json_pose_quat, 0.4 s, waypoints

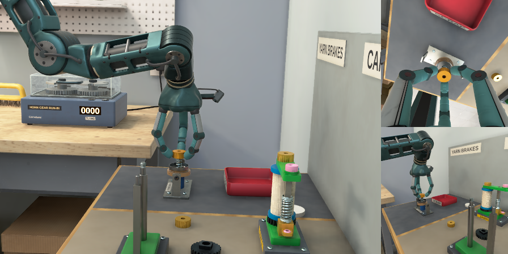R 474 -188 91, 0 0 -100, -49 -87 0, 31, tips 0 -25 152, 20 12 153, -20 12 152. Camera 105 -1197 365, 36 91 -20, 93 -36 3
{"arm": {"position": [0.474, -0.188, 0.091], "rotation": [0.002, 0.968, -0.251, -0.001], "gripper": 0.031, "thumb": [0.000, -0.025, 0.152], "index": [0.020, 0.012, 0.153], "middle": [-0.020, 0.012, 0.152]}}

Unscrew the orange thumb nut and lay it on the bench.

{"arm": {"position": [0.474, -0.187, 0.091], "rotation": [0.002, 0.759, -0.652, -0.001], "gripper": 0.033, "thumb": [0.000, -0.023, 0.152], "index": [0.019, 0.011, 0.153], "middle": [-0.019, 0.011, 0.152]}}
